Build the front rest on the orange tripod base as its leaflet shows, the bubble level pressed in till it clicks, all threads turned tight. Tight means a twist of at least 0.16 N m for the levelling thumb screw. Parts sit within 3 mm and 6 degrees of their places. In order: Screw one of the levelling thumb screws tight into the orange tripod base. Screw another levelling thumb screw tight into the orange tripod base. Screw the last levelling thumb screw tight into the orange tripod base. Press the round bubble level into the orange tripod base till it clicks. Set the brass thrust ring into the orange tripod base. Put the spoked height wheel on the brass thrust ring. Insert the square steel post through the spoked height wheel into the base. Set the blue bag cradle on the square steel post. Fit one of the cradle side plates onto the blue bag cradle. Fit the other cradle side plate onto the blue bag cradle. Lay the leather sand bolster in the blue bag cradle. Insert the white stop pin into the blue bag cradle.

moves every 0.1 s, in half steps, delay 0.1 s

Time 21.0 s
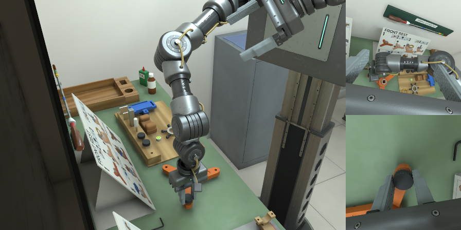C534 R508699425500600501407500462031e497594473 L533563420418556509487466593110e627535367

R500502500500620500500
R500502500500620500500
R500502500500620500500
R500502500500618500500
R500502500500620500500
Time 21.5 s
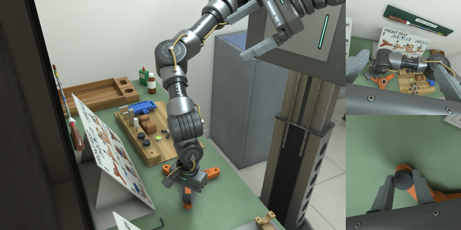C534 R508699425501600501421500562031e496602477 L533563420418556509487466593110e627535367

R500502500500618500500
R500502500500618500500
R500502500500618500500
R500502500500620500500
R500502500500618500500e501510506
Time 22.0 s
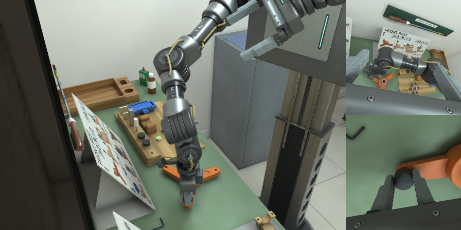C534 R508699425501600500515500599031e497609481 L533563420418556509487466593110e627535367

R500502500500620500500e500500500
R500502500500618500500e500500500
R500502500500618500500e500500500
R500502500500618500500e501500498
R500502500500618500500
